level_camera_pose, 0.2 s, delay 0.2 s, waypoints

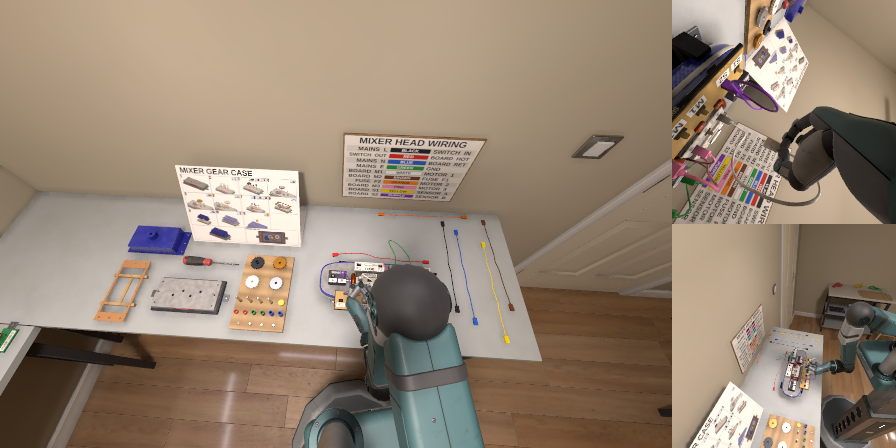R 96 724 252, 45 18 87, -86 -16 48, 0, tips 18 46 106, 21 55 108, 7 46 62. Base. Head 82 58. Camera 930, 0 85 53, 100 0 0
R524681313545518587414484548000t500500500i500500500m500500500 B500500500 E500500

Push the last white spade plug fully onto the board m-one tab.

R524681313545519587414483548000t501512492i500488492 B546501514 E497500
